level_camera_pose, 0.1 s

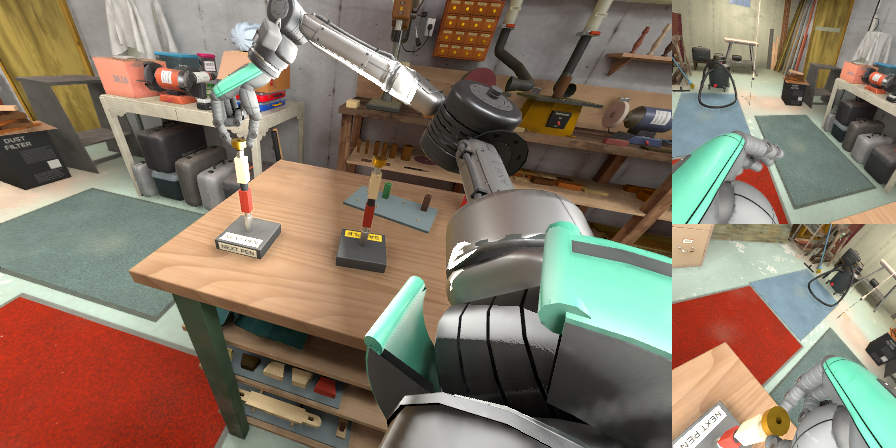R -178 156 501, 2 100 0, -100 2 -5, 11, tips 14 29 124, 15 66 126, 6 44 71, -10 40 62, -21 39 57. L -344 86 111, 11 66 75, 95 15 -27, 96, tips 15 12 123, 21 -106 124, 4 -106 125, -13 -107 122, -28 -104 102. Base. Head -52 30. Camera 1321, 5 56 83, 100 -9 0
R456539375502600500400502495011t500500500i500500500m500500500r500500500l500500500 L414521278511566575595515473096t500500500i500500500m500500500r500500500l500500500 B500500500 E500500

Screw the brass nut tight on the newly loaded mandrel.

R456539375501600499410501543000t502506499i501492498m500500497r500500499l501501498 L414521278510566575595515473096
